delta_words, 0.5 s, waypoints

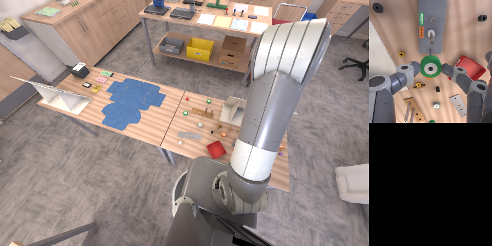R 410 744 315, -1 100 0, -63 -1 -78, 35, tips 0 -30 176, 30 101 173, 0 29 178, -30 100 174. Base. Camera 1722, 0 88 48, 100 0 0

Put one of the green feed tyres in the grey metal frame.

R right 58 down 7 near 49 tipaway 0 close 15t500506498i500496502m500492498r500498501 B500500500
